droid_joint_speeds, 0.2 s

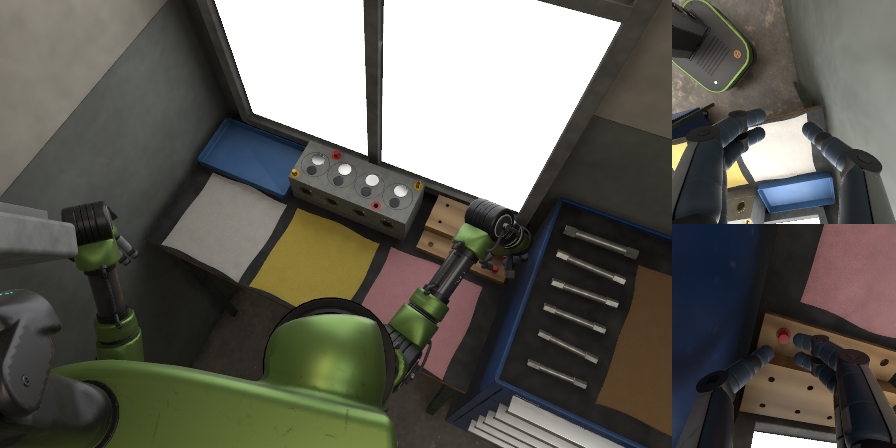R joints 43 13 92 -31 -82 -127, 414 -598 62, 0 3 -100, 13 99 3, 21, tips 0 -20 145, 12 18 147, -12 18 146. L joints 0 4 131 -25 -102 -153, 468 268 214, 0 0 -100, 76 64 0, 40, tips 0 29 146, 12 -28 147, -12 -28 147. Torso joints 648. Base. Camera -28 -263 1247, 44 4 -90, -6 -100 -7

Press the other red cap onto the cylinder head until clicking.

[0.00, 0.00, -0.01, 0.00, 0.01, 0.00, 0.83, 0.000, 0.000, 0.000, 0.000, 0.000, 0.000, 0.000, 0.000, 0.000, 0.00, 0.00, 0.00, 0.00, 0.00, 0.00, 0.68, 0.000, 0.000, 0.000, 0.000, 0.000, 0.000, 0.000, 0.000, 0.000, 0.000, 0.000, 0.000, 0.00]
